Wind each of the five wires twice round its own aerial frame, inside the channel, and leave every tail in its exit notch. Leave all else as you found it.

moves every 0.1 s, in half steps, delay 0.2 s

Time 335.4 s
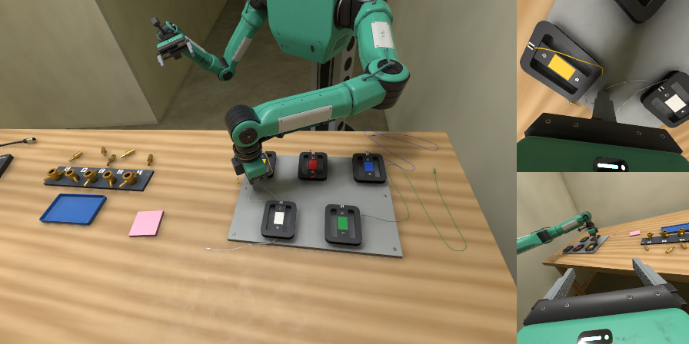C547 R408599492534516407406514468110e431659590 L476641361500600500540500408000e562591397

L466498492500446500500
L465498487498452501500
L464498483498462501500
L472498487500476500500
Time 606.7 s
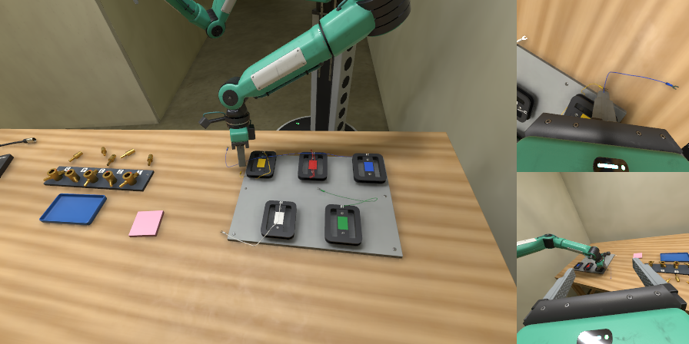C547 R407544492534516407406514468110e431603592 L466640383493596473486525596000e554546401

L497460495506500513500
L498474494
L499490498
hold
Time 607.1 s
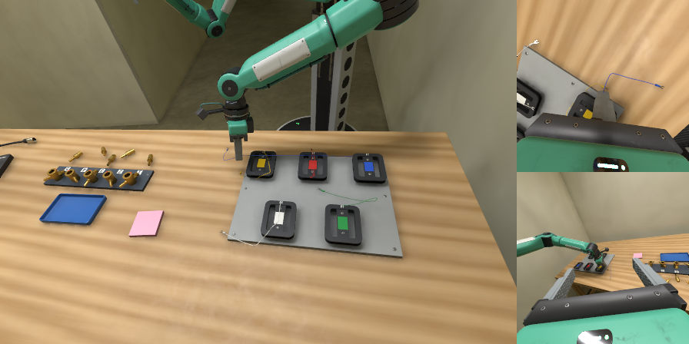C547 R407544493534515407406514468110e431603592 L465632383487596475482522596000e558543399

hold
L499498503
hold
hold
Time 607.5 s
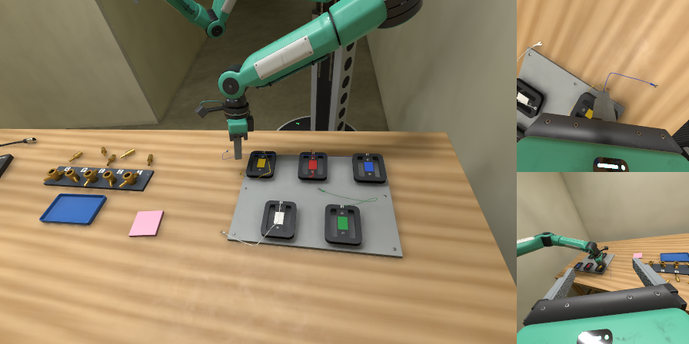C547 R407544492534516407406514468110e431603592 L465631382487596476482522596000e558543399

L497498502
L492498503
L488498503
L483496504
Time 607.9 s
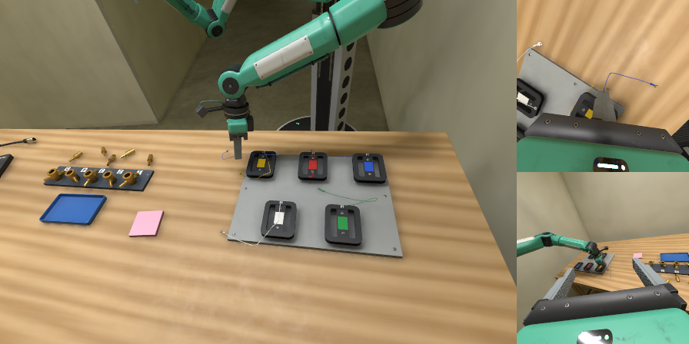C547 R407544492534516407406514468110e431603592 L465631382487596476482522596000e558543399

L502496503
hold
hold
hold
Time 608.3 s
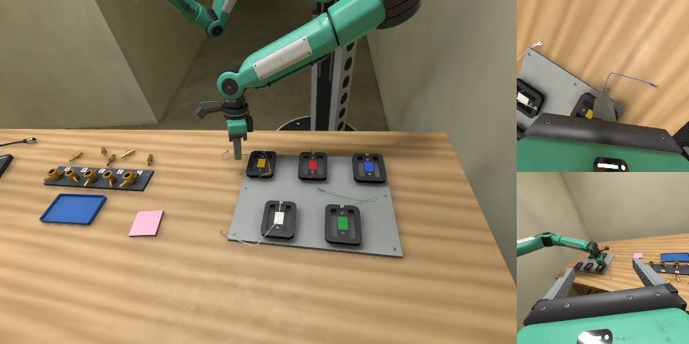C547 R408544492534516407406514468110e431603592 L465631382487596476482522596000e558543399

L498498501
R503498501 L498498501
hold
hold
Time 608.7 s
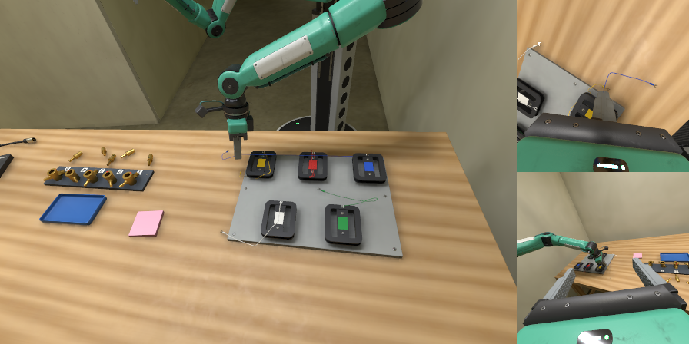C547 R407544492534516407406514468110e431603592 L465631382487596476482522596000e558543399

hold
L497484466506490508500
L494472430507476514500
L499468412508470516500
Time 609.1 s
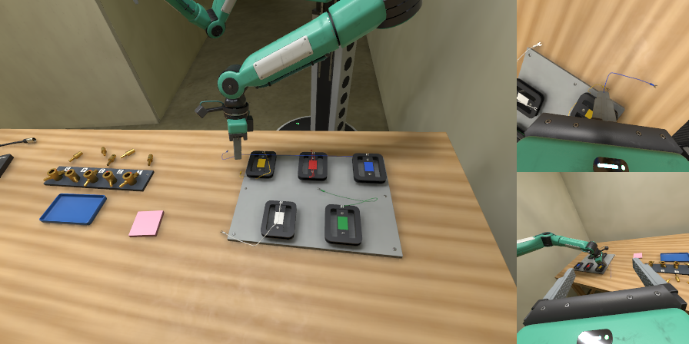C547 R407544492534516407406514468110e431603592 L465631382487596476482522596000e558543399

L504472408510470515500
L510476407509468513500
R499500503 L514478409506468513500
L520484407506468513500
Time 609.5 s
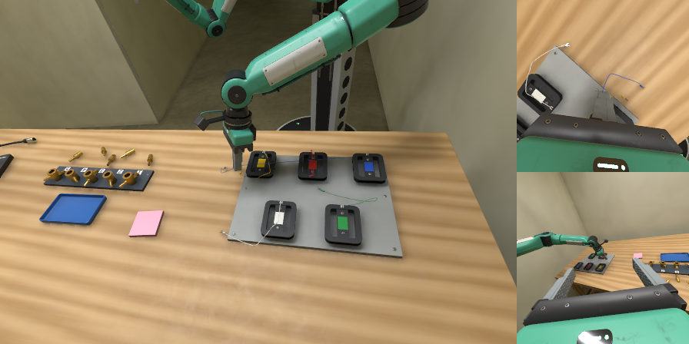C547 R408544492534516407406514468110e431603592 L466626364482596479461513591000e561543398

L524488407506468513500
L528492409506470513500
L534494410505470511500
L540494413504470509500
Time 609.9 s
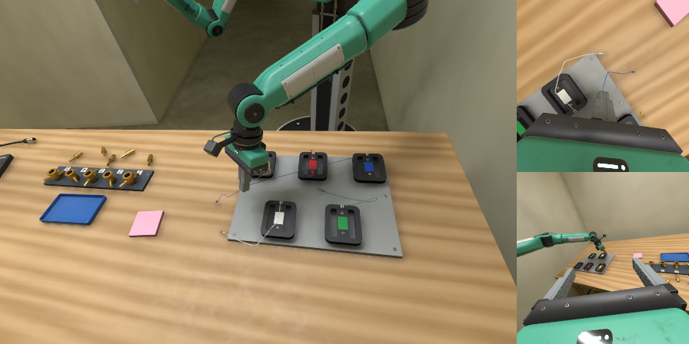C547 R408544492534516407406514468110e431603592 L473624344480596480440504580000e561544398

L543492416504470509500
L551492418501468509500
L554492423496468508500
L560494424489470509500
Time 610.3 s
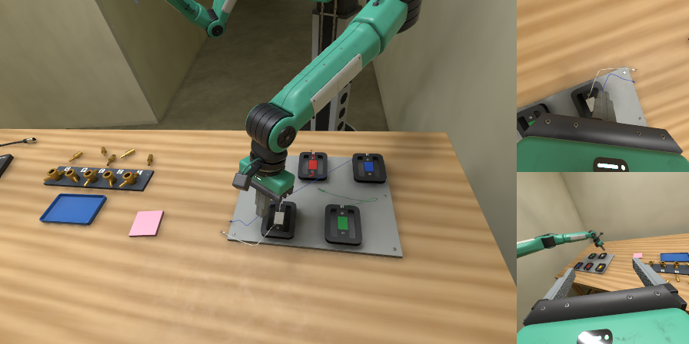C547 R408544492534516407406514468110e431603592 L484624326480596481423496564000e559547400

L565494428485470510500
L573498429482472509500
L575504433481472508500
L579510438483472507500
